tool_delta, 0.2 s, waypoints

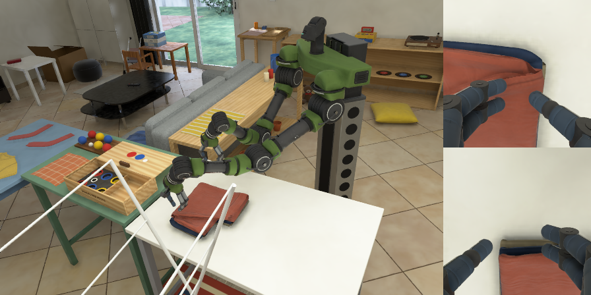R -135 925 1407, 0 100 0, 92 0 -38, 54, tips 0 -36 146, 12 35 147, -12 35 147. L -285 962 1122, 0 100 0, -84 0 54, 25, tips 0 22 145, 12 -20 146, -12 -20 146. Base. Camera 1852, -5 52 85, 100 9 0

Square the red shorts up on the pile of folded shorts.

R500499501500501501510t500493500i500507500m500507500 L496472491500500500513t500508500i500491500m500492500 B500500500
